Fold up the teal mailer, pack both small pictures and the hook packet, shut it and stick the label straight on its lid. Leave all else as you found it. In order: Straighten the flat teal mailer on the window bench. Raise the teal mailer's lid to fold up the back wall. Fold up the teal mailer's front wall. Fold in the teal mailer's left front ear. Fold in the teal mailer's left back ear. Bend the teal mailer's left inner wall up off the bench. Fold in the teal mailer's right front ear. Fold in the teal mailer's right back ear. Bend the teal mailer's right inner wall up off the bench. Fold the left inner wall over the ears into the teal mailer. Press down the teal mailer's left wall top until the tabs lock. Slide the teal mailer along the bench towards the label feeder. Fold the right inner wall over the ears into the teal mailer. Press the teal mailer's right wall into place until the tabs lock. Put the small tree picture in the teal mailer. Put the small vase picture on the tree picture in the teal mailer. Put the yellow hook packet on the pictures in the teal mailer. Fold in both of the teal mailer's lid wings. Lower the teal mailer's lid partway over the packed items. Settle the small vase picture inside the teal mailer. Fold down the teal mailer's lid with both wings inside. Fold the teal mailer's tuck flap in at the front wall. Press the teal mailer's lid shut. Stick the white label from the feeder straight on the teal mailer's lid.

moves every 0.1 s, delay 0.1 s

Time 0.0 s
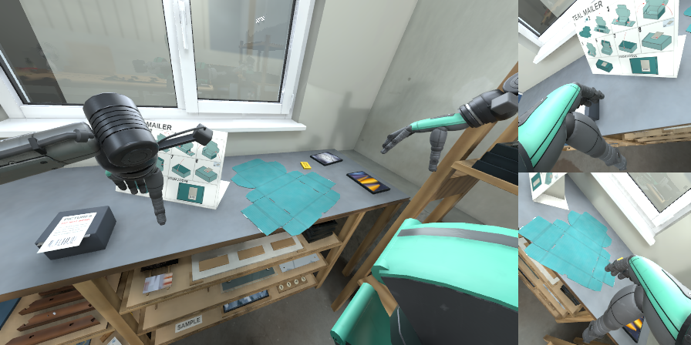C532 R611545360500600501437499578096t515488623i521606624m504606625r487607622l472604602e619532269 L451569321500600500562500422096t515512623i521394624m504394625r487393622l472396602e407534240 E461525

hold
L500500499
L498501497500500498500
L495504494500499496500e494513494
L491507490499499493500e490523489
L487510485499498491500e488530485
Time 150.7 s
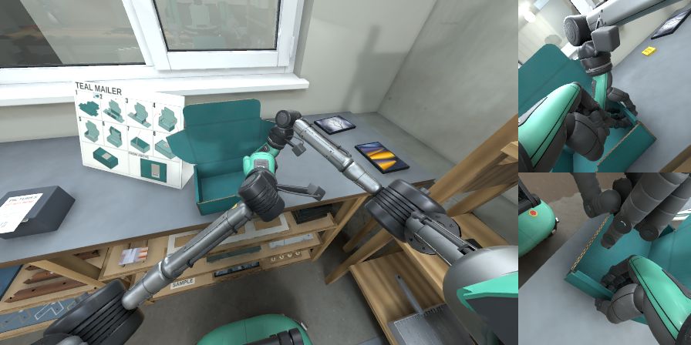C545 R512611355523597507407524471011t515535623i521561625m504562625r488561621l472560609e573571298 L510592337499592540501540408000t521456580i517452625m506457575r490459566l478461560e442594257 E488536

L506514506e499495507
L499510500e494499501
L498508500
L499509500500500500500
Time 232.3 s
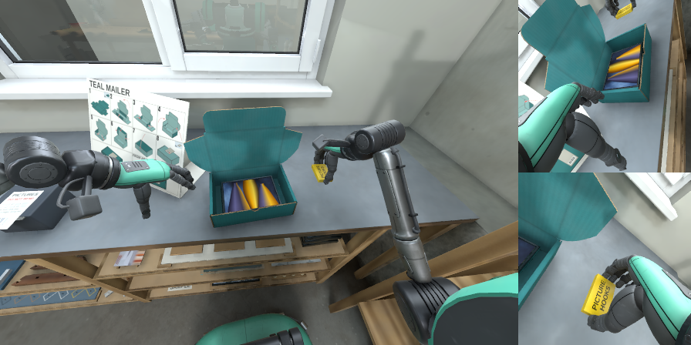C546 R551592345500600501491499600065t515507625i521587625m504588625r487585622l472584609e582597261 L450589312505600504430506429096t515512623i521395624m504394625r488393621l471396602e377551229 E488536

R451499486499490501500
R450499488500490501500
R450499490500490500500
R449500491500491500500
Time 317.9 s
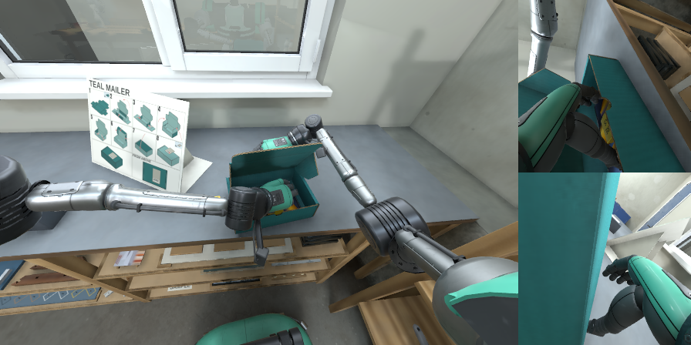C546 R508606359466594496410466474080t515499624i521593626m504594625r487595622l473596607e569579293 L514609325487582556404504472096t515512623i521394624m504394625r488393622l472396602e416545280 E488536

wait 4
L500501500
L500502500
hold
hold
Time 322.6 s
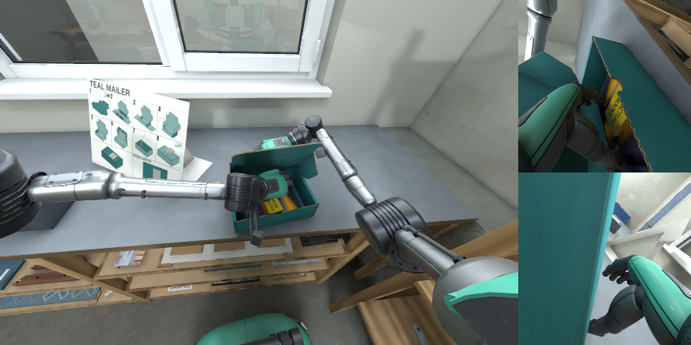C546 R508606360466594496410466473080t515499624i521593626m504594625r487595622l473596607e569579293 L512609334486582556404503472096t516510623i520402627m504394625r488393622l472396602e417543281 E488536

Li502500500
Li501501501
Li501501500
Li502500500
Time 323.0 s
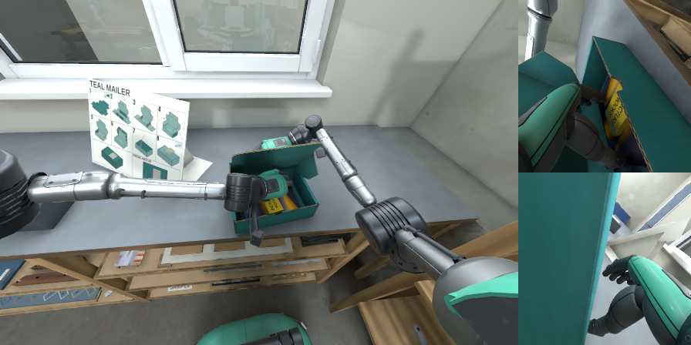C546 R508606360466594496410466473080t515499624i521593626m504594625r487595622l473596607e569579293 L512609334487582556404504472096t516509623i521402626m504394625r488393622l472396602e417543281 E488536

Lt503498500i502499499
Li502496498
Li502494498
Li502493498
Li502492497
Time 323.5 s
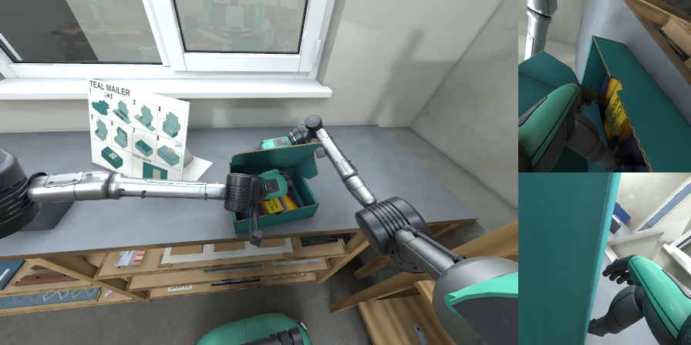C546 R508606360466594496410466473080t515499624i521593626m504594625r487595622l473596607e569579293 L512609334486582556404504472096t515509623i521402627m504394625r488393622l472396602e417543281 E488536

Lt504499501i502491497
Li501491497
Li501491497
Li501493497
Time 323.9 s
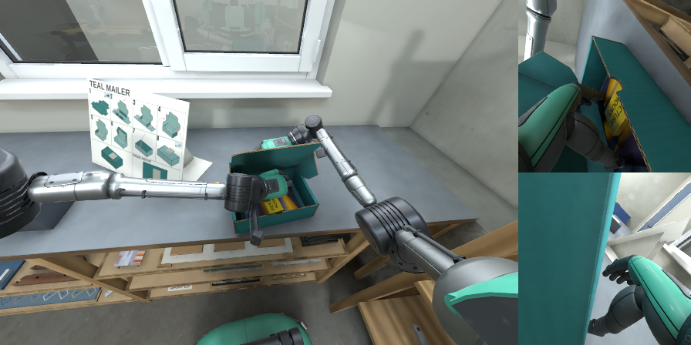C546 R508606360466594496410466473080t515499624i521593626m504594625r487595622l473596607e568579293 L512609334486582556404503472096t514509623i522394624m504394625r488393622l472396602e417543281 E488536

Li500498499
Li499502501
Li499502501
Lt504499500
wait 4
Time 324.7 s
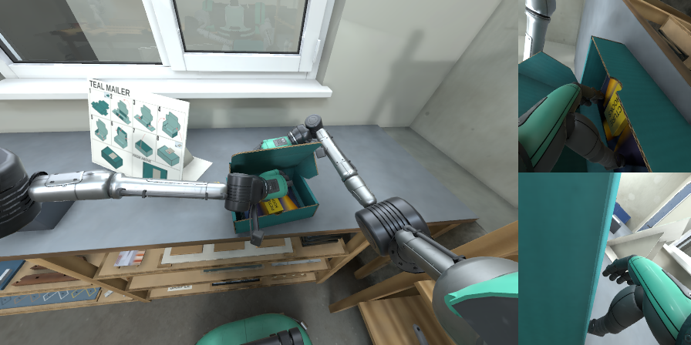C546 R508606359466594496410466474080t515499624i521593626m504594625r487595622l473596607e568579293 L512609334486582556404503472096t514509623i521394624m504394625r488393622l472396602e417543281 E488536

hold
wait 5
Li500501500
hold
hold
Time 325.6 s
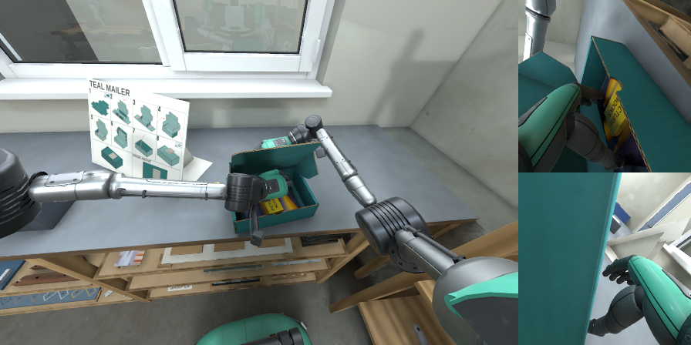C546 R508606359466594496410466473080t515499624i521593626m504594625r487595622l473596607e568579293 L512609334486582556404503472096t514509623i521395624m504394625r488393622l472396602e417543281 E488536

hold
Li500497499
Li500496499
Li500496499
Li501496499
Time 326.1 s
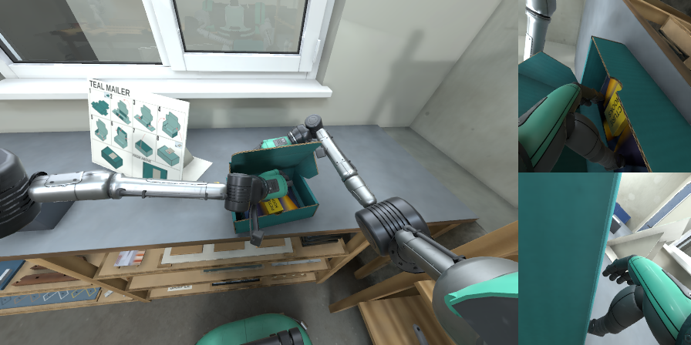C546 R508606360466594496410466473080t515499624i521593626m504594625r487595622l473596607e568579293 L512609334486582556404503472096t514509622i520396625m504394625r488393622l472396602e417543281 E488536

hold
Li501500500
Li500501500
hold
hold
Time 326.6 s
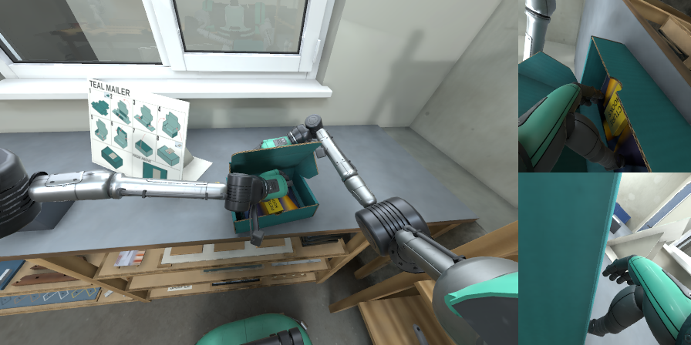C546 R508606359466594496410466473080t515499624i521593626m504594625r487595622l473596607e568579293 L512609334486582556404503472096t514509622i521394624m504394625r488393622l472396602e417543281 E488536

hold
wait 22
L498503504
L498502507
L497502509
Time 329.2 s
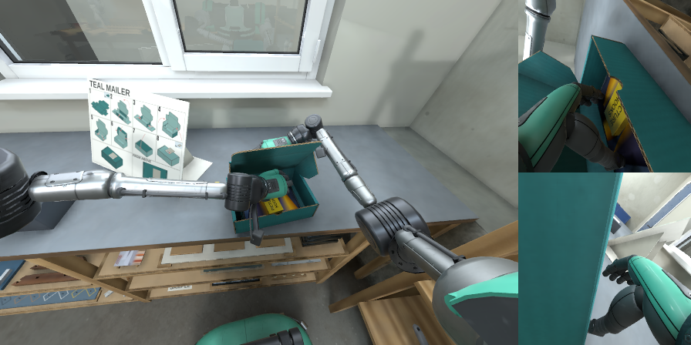C546 R508606360466594496410466473080t515499624i521593626m504594625r487595622l473596607e568579293 L512609335486582556404503472096t514510622i521394624m504394625r488393622l472396602e417543281 E488536

L498502508
L498503505
hold
hold
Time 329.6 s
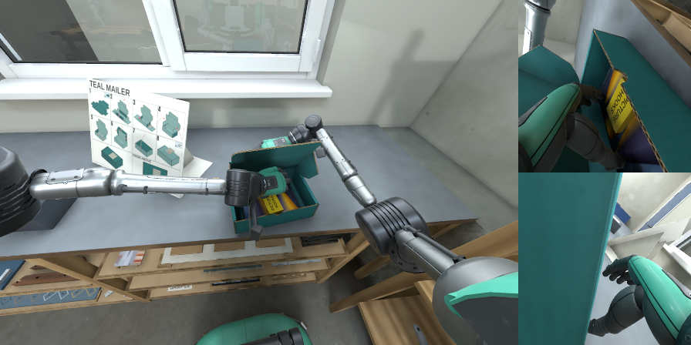C546 R508606360466594496410466473080t515499624i521593626m504594625r487595622l473596607e568579293 L511609337486582556404503472096t515510622i521394624m504394625r488393622l472396602e417542281 E488536

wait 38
L500496501
L501489496
L506481479500500499500t502500500e495490499
L511476460499500500500t498503501e497489500
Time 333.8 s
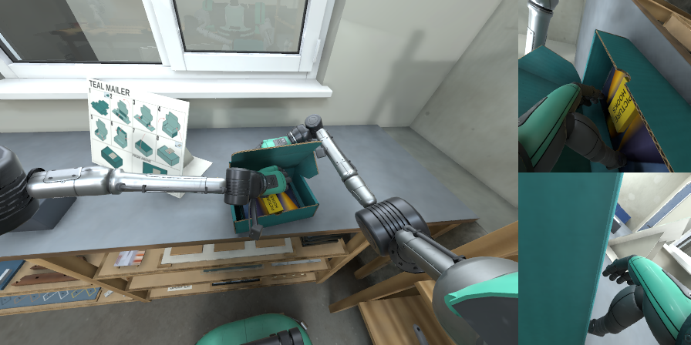C546 R508606359466594495410466474080t515499624i521593626m504594625r487595622l473596607e569579293 L512607336486582555404503472096t518509623i521394624m504394625r488393622l472396602e417541281 E488536

L513469451498499500500e500486501
L512464453496498499500t498502500e501484501
L512460457495496498500t499501500e507481503
L513458460494493498500
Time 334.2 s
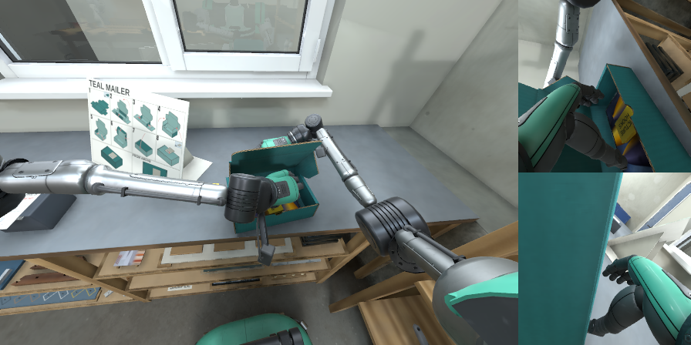C546 R508606359466594496410466474080t515499624i521593626m504594625r487595622l473596607e569579293 L516596319486584553405503470096t516512623i521394624m504394625r488393622l472396602e416536281 E488536

L515457464494488498500
L517455468494483497500
L518455470494480497500
L517455471494480497500e539476507
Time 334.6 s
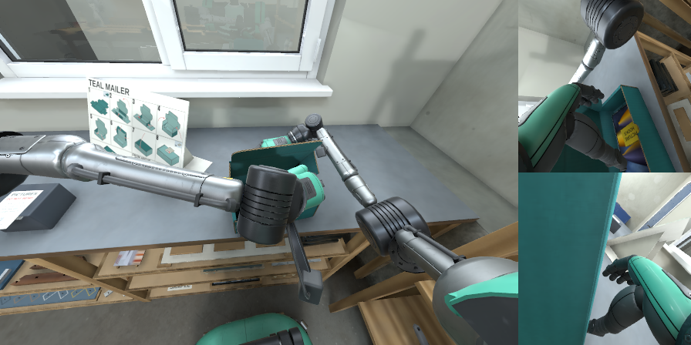C546 R508606359466594495410466474080t515499624i521593626m504594625r487595622l473596607e569579293 L521578304482588544411504455096t515512623i521394624m504394625r488393622l472396602e424529284 E488536

L515456474494481498500
L510456480495481497500
L496459498494482496500
L482461518494484495500e487481494
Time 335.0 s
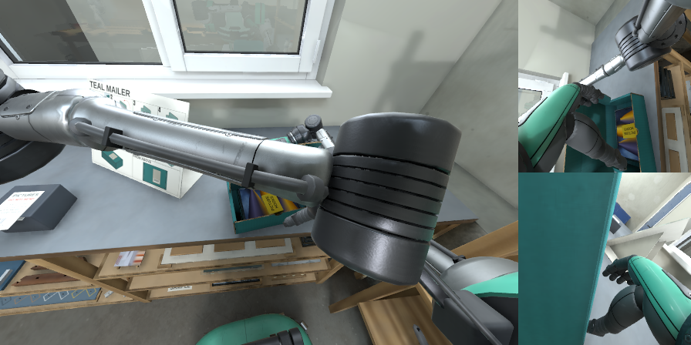C546 R508606360465594496410466473080t515499624i521593626m504594625r487595622l473596607e568579293 L527561294475592531426503432096t515512623i521394624m504394625r488393622l472396602e438520286 E488536

L472466535495485494500e472481491
L471471543496486492500e471489491
L479481551497487489500
L489489556499488486500
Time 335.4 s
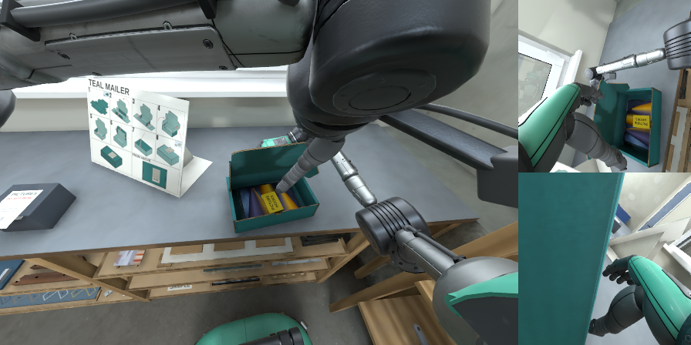C546 R508606359466594495410466474080t515499624i521593626m504594625r487595622l473596607e569579293 L518547304477596519443503418096t515512623i521394624m504394625r488393622l472396602e430514283 E488536

R502501498 L494498558500488485500
R504500497500502500500 L496501558501487484500
R505500496 L496508557502487485500e497516502
R505499496500503500500 L494516555503486487500e501516503
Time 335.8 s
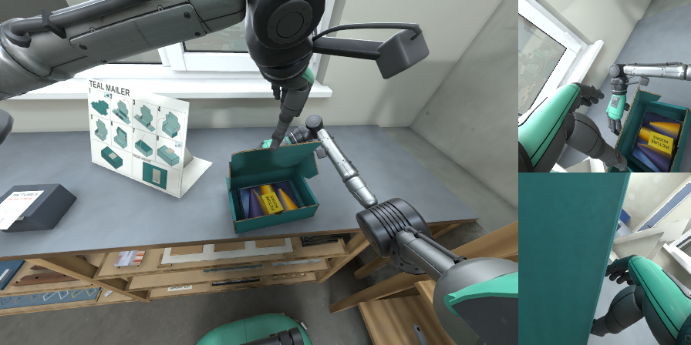C546 R509606359466594496410466474080t515499624i521593626m504594625r487595622l473596607e570580292 L515544327495599514460511409096t515512623i521394624m504394625r488393622l472396602e425520283 E488536

R505499496 L491528549504486492500e502517503
R505500496500502500500 L490538539505486496500
R504500496500502500500 L492539522506488499500
R504500496500503500500 L495534507507490499500
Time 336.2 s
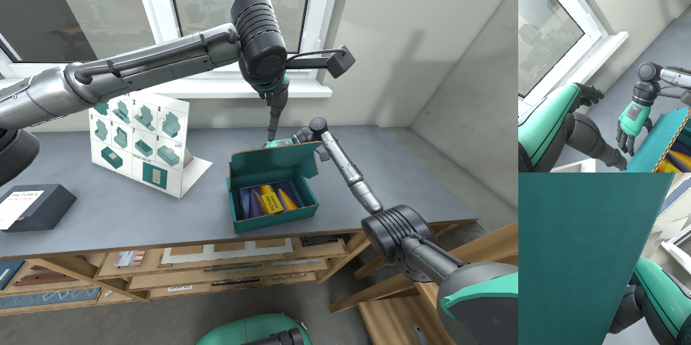C546 R511606357465594497409466477080t515499624i521593626m504594625r487595622l473596607e572582290 L512554347504598518481519404096t515512623i521394624m504394625r488393622l472396602e426527284 E488536

L498520499505494500500
hold
Rt501500500
hold
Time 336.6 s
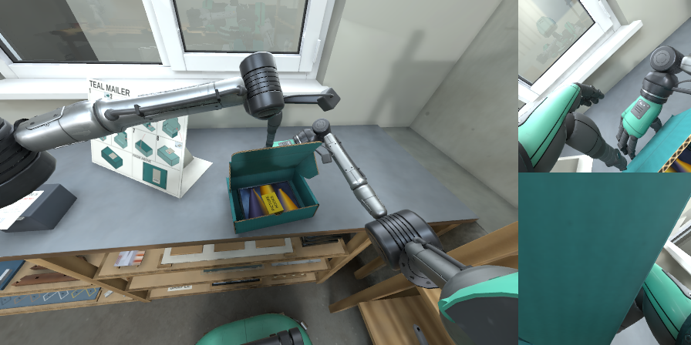C546 R512606357465594498408466480080t514499624i521593626m504594625r487595622l473596607e574583288 L511563350503597525490525404096t515512623i521394624m504394625r488393622l472396602e426532285 E488536

L499500498500499500500
L494501495501496500500
L488503491501493500500
Rt501500500 L487505489501492500500
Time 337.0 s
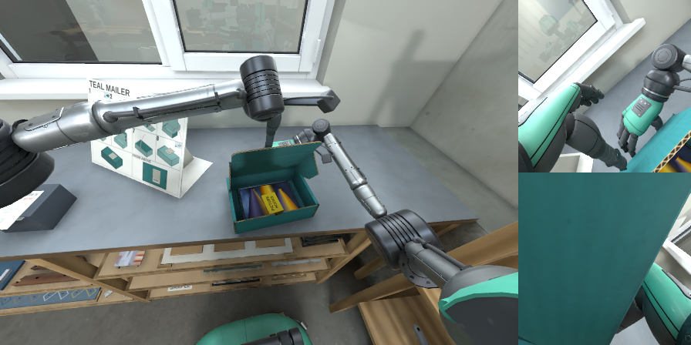C546 R511606357465594498408466480080t515499624i521593626m504594625r487595622l473596607e574583288 L509564348502597526493526404096t515512623i521394624m504394625r488393622l472396602e425532285 E488536

L489506487501493500500
L494508485501495500500e496500499
L498511484500496500500
L501516482
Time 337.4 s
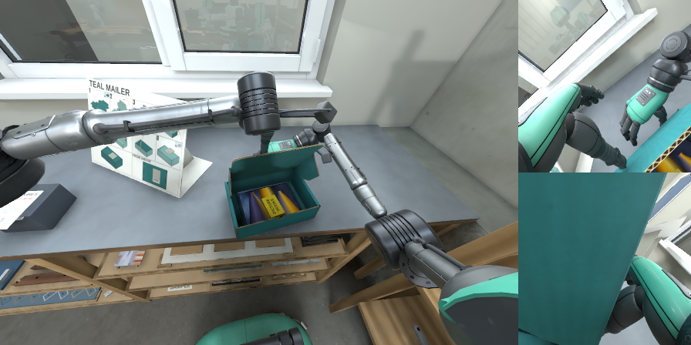C546 R512606356465594498408466480080t516499624i521593626m504594625r487595622l473596607e574583288 L505566343500596527502527404096t515511624i521394624m504394625r488393622l472396602e422532284 E488536

R501499500t499500500 L504520481t500503499
L505523481
L505525482
L504525484t501504499
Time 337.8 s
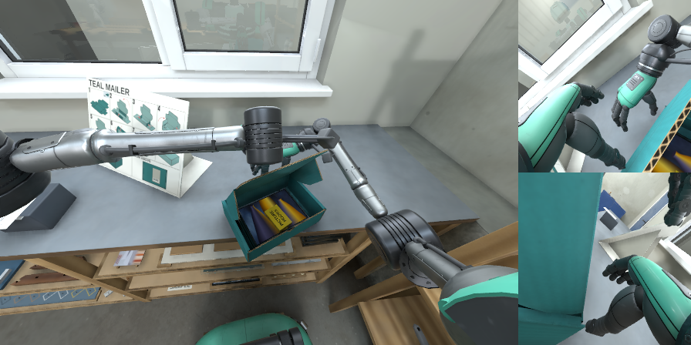C546 R512606356465594498408466480080t515499624i521593626m504594625r487595622l473596607e574583288 L506574336500596527504527404096t514511623i521394624m504394625r488393622l472396602e422535284 E488536

L504527486t502504499e503509500
L504527488
L503527490
L502524493t502501500
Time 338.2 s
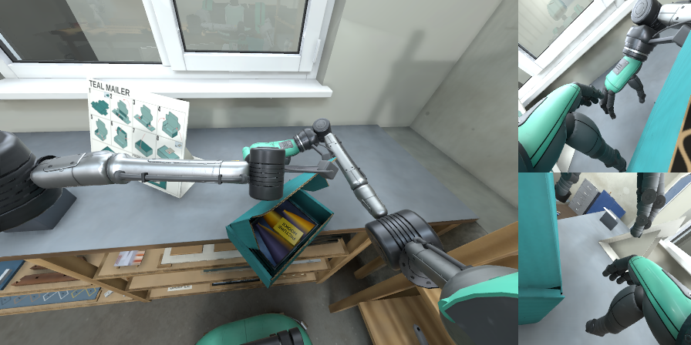C546 R512606357465594498408466480080t515499624i521593626m504594625r487595622l473596607e574583288 L508585330500596527503527404096t514514622i521394624m504394625r488393622l472396602e423540284 E488536

L501516496
L501490502
L501464507500501501500t501499501e500482502
L505449508500504500500t500498501e500474502
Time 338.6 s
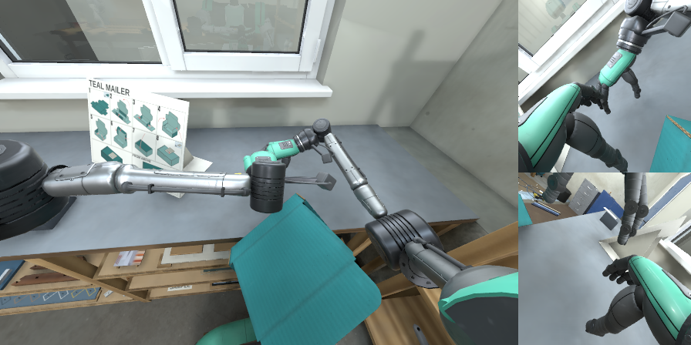C546 R512606356465594498408466480080t515499624i521593626m504594625r487595622l473596607e574583288 L508586330500596527503527404096t516514622i521394624m504394625r488393622l472396602e423543283 E488536

L511449505500506500500e505475503
L519452499499508500500e508478503
L523458494499510500500t499500500
L517472494499507500500
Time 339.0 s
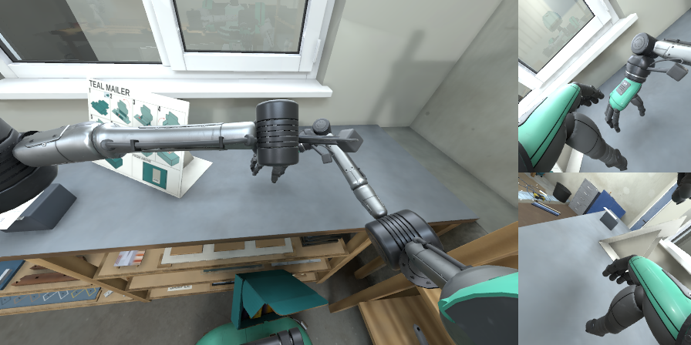C546 R512606357465594498408466480080t515499624i521593626m504594625r487595622l473596607e574583288 L514567331502597526494526404096t516513623i521394624m504394625r488393622l472396602e425533285 E488536

hold
hold
hold
L500500500
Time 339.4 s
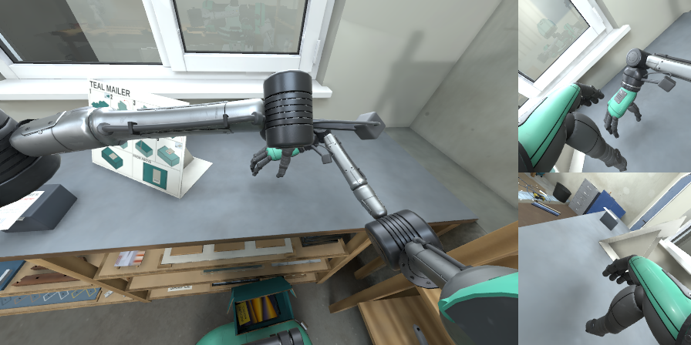C546 R512606357465594498408466480080t515499624i521593626m504594625r487595622l473596607e574583288 L517562330503597525490525404096t515513623i521394624m504394625r488393622l472396602e427531285 E488536

hold
hold
hold
R507498485497503505500t500506500i500497500m500495500r500495500l500497501 L486509494497507500500t500494502i500511502m500505500r500506500l500504502
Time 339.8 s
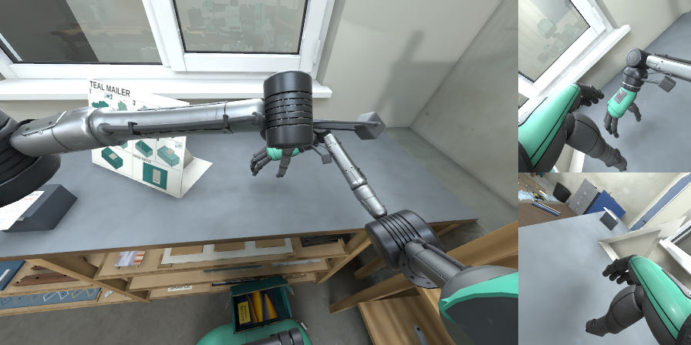C546 R512606357465594498408466480080t515499624i521593626m504594625r487595622l473596607e574583288 L517562330503597525490525404096t515513623i521394624m504394625r488393622l472396602e427531285 E488536

R513497470495506509500t500511500i500491500m500489500r500490500l500492503 L472519488495514499500t500489502i500516502m500511500r500512500l500508504
R517498461493508511500t500512500i500490500m500488500r500489500l500491502 L463524484493517499500t500489501i500515501m500512500r500512500l500508504
R517496461493508511500t500511500i500491500m500488500r500489500l500491501 L463522484493517499500t500488500i500511500m500512500r500512500e449513473
R518497462493508511500t500509500i500491500m500495500r500495500l500493500 L464523484493516499500t500491500i500511500m500512500r500512500l500506503e453510470
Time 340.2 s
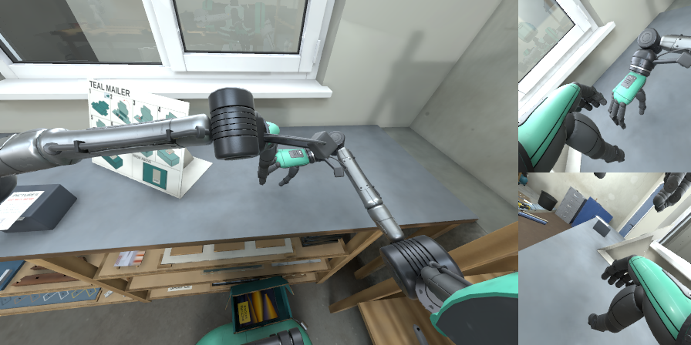C546 R516605345454589495412454490059t515510624i521584626m504583625r487584622l473587609e581589278 L506570325507598517473518406078t515501625i521411626m504406625r488405622l472403606e414536280 E488536

R518497463493508511500t500503500i500497500m500495500r500495500l500496500 L465523485493516499500t500489500i500511500m500512500r500512500l500510503
R517498462492507512500t500502500i500496500r500496500l500496500 L465524485492517499500t500489500i500504500m500512500r500512500l501514502
R517498462493507512500t500502500 L465523485493517499500t500490500i500505500m500505500r500505500l500512501
R516499461493507511500t501510499i500493499m500497499 L465524484493516499500t500497500i500503500m500505500r500505500l500504500
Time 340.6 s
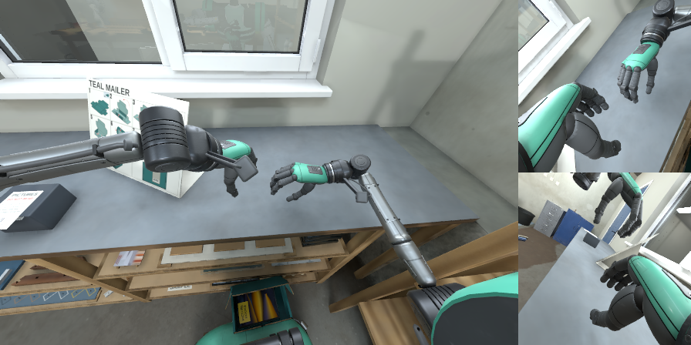C546 R523604329440580493420440504047t515516624i521578626m504577625r487578622l473580609e588596258 L492579318511599504451509413053t515488625i521421626m504420626r488420622l473417609e396540267 E488536

R516499461493507510500t500501500i500498500m500499500 L465524483493517500500t500496499i500506499m500502499l500502500
R515501460494507508500m500501500 L466526480493517499500t500500499i500501500m500502500
R514504460495506505500i500502500m500501500 L467527477494517498500t500497500i500501500m500502500l500502500
R510509459496504500500 L470529471495516497500t500488499i500505500m500504500
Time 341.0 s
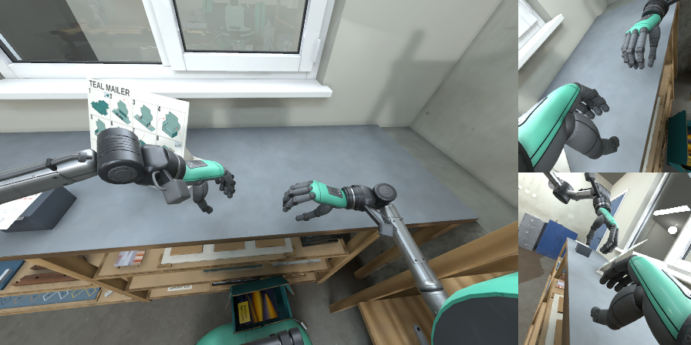C546 R529603313430571494429431517042t515518624i521575626m504576625r488577622l473579609e590598236 L478590310513599492432503426045t515484624i521425625m504423625r488423622l473420609e385543252 E488536

R507513460498502495500 L473530468497516497500t500498500i500499500m500501500
R503517463500501491500 L476530465498515496500m500499500
R501519466501500488500 L478530463498514495500
R499521469502499486500 L480531462498514495500
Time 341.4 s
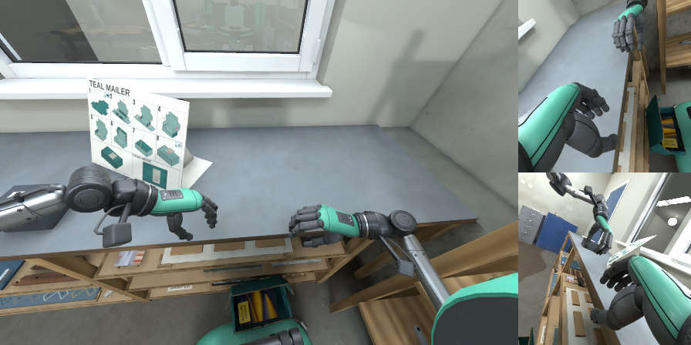C546 R532609298435576495425438521044t515517624i521576625m504576625r488577622l473579609e591595218 L468601296516598485418505442041t515481624i521424625m504424625r488423622l473421609e378545237 E488536

R499523471503498485500 L481532462499514496500
R500526473504497486500 L483534465501513497500
R501530474504497488500 L486538468503512498500
R502534478505497491500 L491544474505510501500e499503490
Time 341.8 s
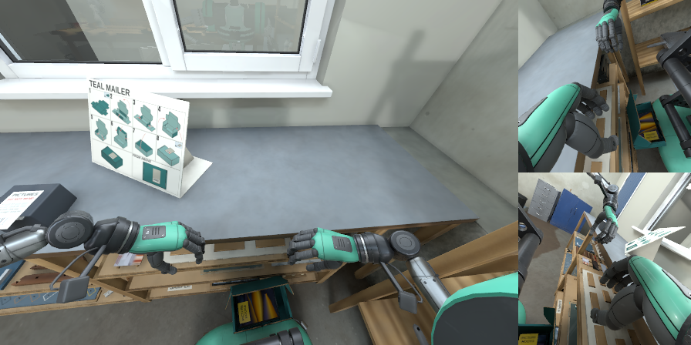C546 R532620286452588498413453516044t515517624i521576625m504576625r488577622l473579609e593589206 L461615281519597482410510458043t515482624i521424625m504424625r488423622l473421609e375546223 E488536

R504538482506496493500 L496547479508508503500
R506540488507495497500 L501549485510505505500
R508541492507495500500 L504551488512504506500
R509542495507495503500 L506551491513503506500
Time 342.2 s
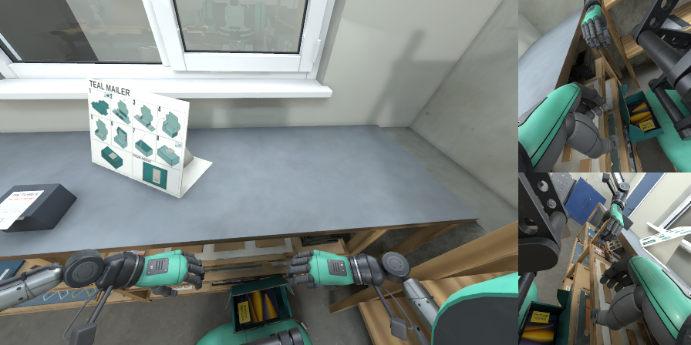C546 R534636280459591503409458507044t515517624i521576625m504576625r488577622l473579609e591586200 L459634273513599491406510468043t515482624i521424625m504424625r488423622l473421609e376549221 E488536

R509542497507495503500 L506551492514503506500
R509542498508495503500 L506551491514503507500
R509539498507495503500 L506548491512503506500
R506525498505496502500 L504530494508502504500
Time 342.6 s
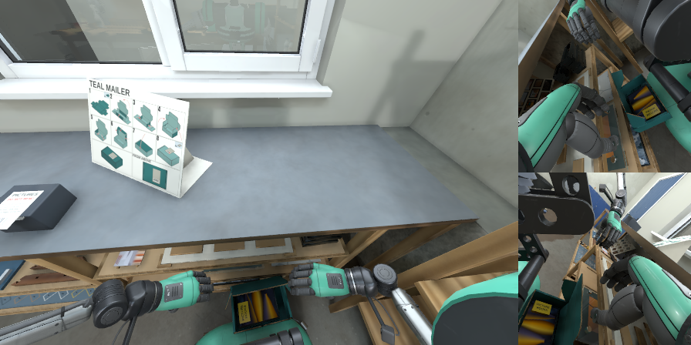C546 R538653279454588510411454496044t515517624i521576625m504576625r488577622l473579609e589589202 L462656270505599510404507474043t515482624i521424625m504424625r488423622l473421609e379558223 E488536

L501511498
R500500500500500500500
hold
L500500500 E500502
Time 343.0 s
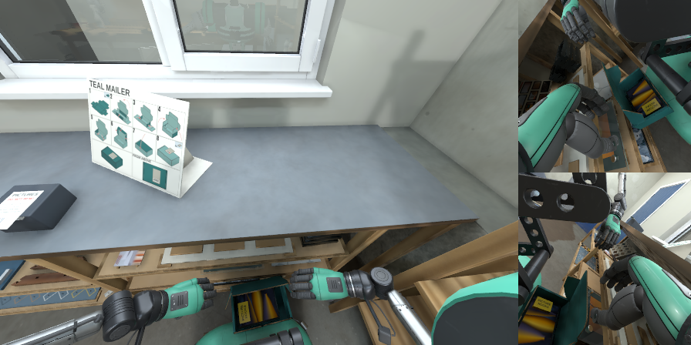C546 R539658279452587511412453493044t515517624i521576625m504576625r488577622l473579609e588591205 L462661270503599515403506476043t515482624i521424625m504424625r488423622l473421609e381563223 E488536

E500519
E499547
E499577
E498593
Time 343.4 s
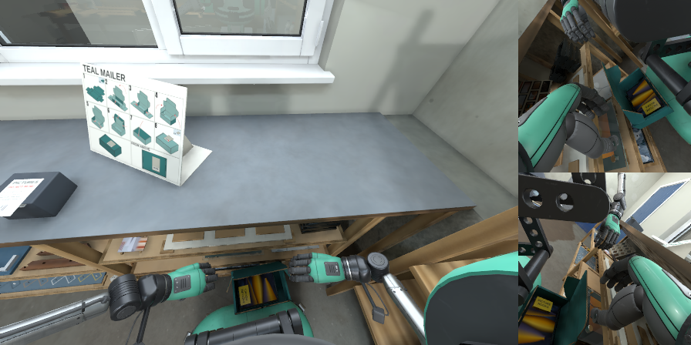C551 R539656280452587511412453493044t515517624i521576625m504576625r488577622l473579609e588589206 L462659271502599515403506476043t515482624i521424625m504424625r488423622l473421609e381562224 E488542

E499586
E499558
hold
hold
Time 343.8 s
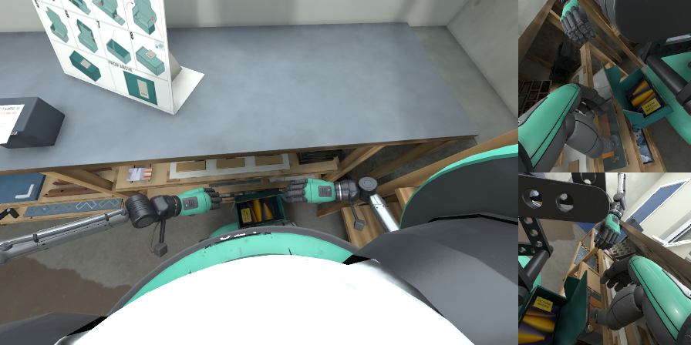C570 R538651286452587510412453493044t515517624i521576625m504576625r488577622l473579609e588584212 L462654276502599515403506475043t515482624i521424625m504424625r488423622l473421609e380557229 E488561

hold
hold
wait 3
Le501503496
Le502507489
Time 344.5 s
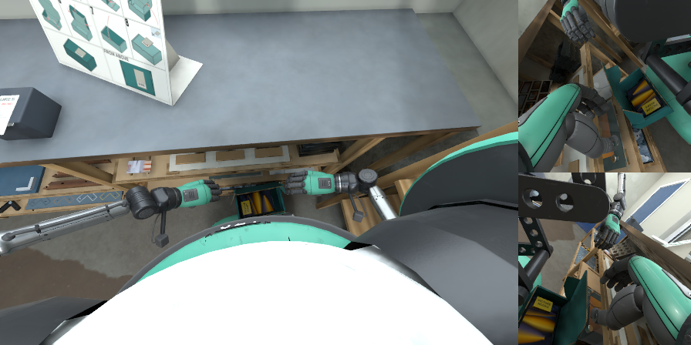C571 R538650286452587510412453493044t515517624i521576625m504576625r488577622l473579609e588584212 L462654276502599515403506475043t515482624i521424625m504424625r488423622l473421609e380556229 E488562

Le503510484
Le504511482
Le505511481
Le507511481
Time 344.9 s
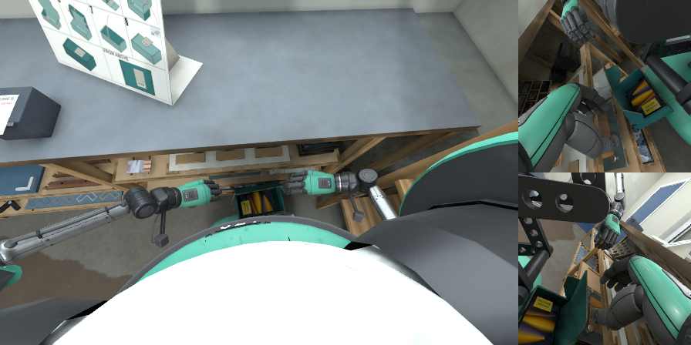C571 R538650286452587510412453493044t515517624i521576625m504576625r488577622l473579609e588584212 L462653276503599515403506475043t515482624i521424625m504424625r488423622l473421609e382559224 E488562

Le508512480
Le509513480
L500501499e510514479
Le512514478
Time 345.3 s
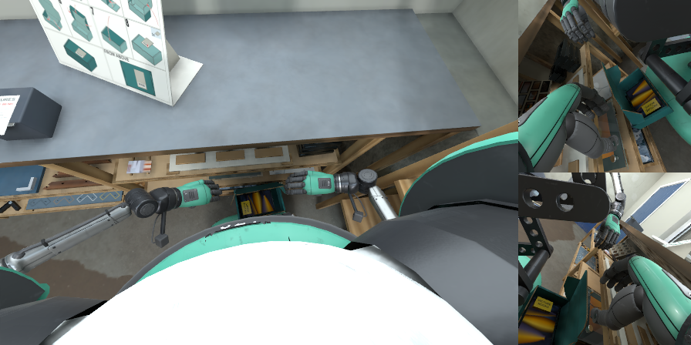C571 R538651286452587510412453493044t515517624i521576625m504576625r488577622l473579609e588584212 L462654277503599515403506475043t515482624i521424625m504424625r488423622l473421609e385565216 E488562

Le515515477
Le518517476
Le521518475
L501500500e525519474
